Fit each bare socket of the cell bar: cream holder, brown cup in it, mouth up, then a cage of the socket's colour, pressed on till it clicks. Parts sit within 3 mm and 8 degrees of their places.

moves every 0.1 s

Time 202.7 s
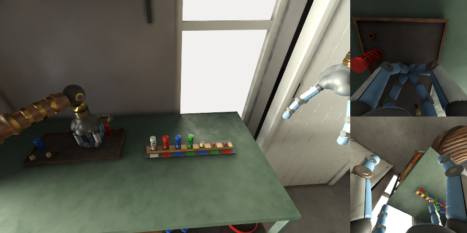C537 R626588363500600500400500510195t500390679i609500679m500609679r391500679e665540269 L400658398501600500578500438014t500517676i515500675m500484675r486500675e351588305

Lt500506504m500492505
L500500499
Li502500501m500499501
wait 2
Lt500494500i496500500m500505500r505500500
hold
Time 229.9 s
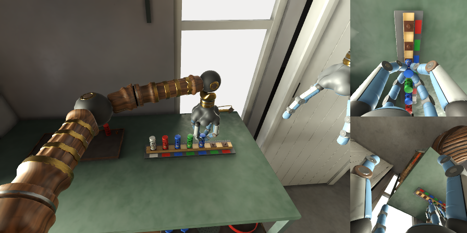C537 R625588363500600500400500510195t500390679i609500679m500609679r391500679e664540268 L534642395500600500576500435020t500519679i519501678m500480678r480500678e437577355

Lt500481489i474499484m500526484r526500484
Lt500479487i472499481m500529481r529500481
hold
Lr529500482
Lt500484491i478500487m500523487r522500487
Lt500495497i492500496m500508496r508500496
L498498499t500501500i501500500m500499500r499500500
L498499499t500501500i501500500m500499500r499500500
L499500499t500501500i501500500m500498500r498500500
L499501499t500502499i501500499m500498499r498500499
Lt500505499i505500499m500495499r495500499
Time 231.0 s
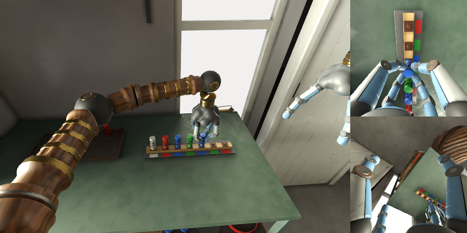C537 R625588363500600500400500510195t500390679i609500679m500609679r391500679e664540268 L534642395500600500576500435025t500522679i522501678m500477679r477500678e437577355

L499501499t500506500i506499500m500495500r495500500
L499501499t500504501m500497501r497500501
hold
hold
hold
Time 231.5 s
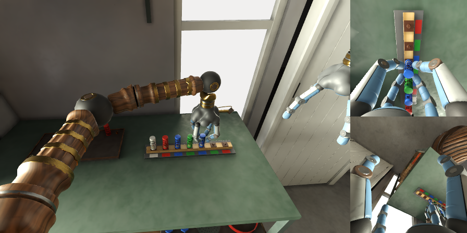C537 R625588363500600500400500510195t500390679i609500679m500609679r391500679e664540268 L534643395500600500576500435035t500527679i527500678m500473679r473500679e437577355

L499494499
L498489499
L494481498
L488475498e493488500
